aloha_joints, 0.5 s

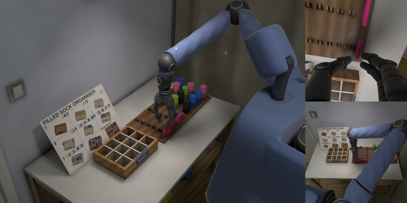R joints 113 27 -122 115 -63 10 -24, 673 -98 890, -1 -1 -100, -95 -32 1, 24, tips 0 -24 177, 15 22 178, -15 23 178. Torso joints 647. Base. Camera -331 873 1960, 62 -55 -56, -66 -75 0
[1.980, 0.467, -2.137, 2.016, -1.095, 0.177, -0.416, 0.16, 0.000, -0.024, 0.177, 0.015, 0.022, 0.178, -0.015, 0.023, 0.178, 0.647, 0.000, 0.000, 0.000]

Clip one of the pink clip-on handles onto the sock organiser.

[1.961, 0.512, -2.144, 2.030, -1.096, 0.148, -0.343, 0.16, 0.000, -0.024, 0.176, 0.015, 0.022, 0.178, -0.015, 0.022, 0.178, 0.647, 0.000, 0.000, 0.000]
